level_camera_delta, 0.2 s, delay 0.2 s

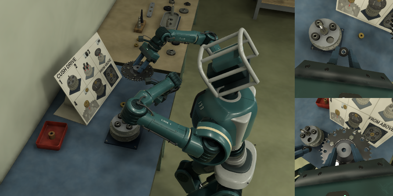R 8 1099 1430, -56 78 -27, -44 -1 90, 43. L 47 1160 1231, -56 82 13, 23 1 97, 29. Base. Camera 2168, 3 67 74, 100 -5 0

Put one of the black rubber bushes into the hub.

R501497500500500501490 L460500465499467501471 B500500500
